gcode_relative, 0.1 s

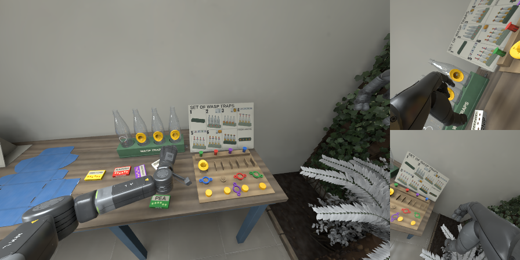R 378 -441 481, 0 0 -100, 100 -8 0, 52, tips 15 13 124, 24 80 125, 7 80 125, -10 40 66, -21 39 59. L 583 134 115, 65 33 -69, -76 29 -58, 50, tips 15 -3 124, 15 -91 126, 6 -43 74, -10 -41 66, -22 -39 60. Base. Head 0 36. Camera 82 -2 644, 81 0 -59, 0 -100 0

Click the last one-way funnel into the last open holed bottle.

T1 G91 G1 X0.0 Y0.0 Z0.0 A0.0 B0.0 C0.0 S51.7
T2 G91 G1 X-0.1 Y-13.0 Z0.6 A2.7 B1.3 C-2.6 S49.0
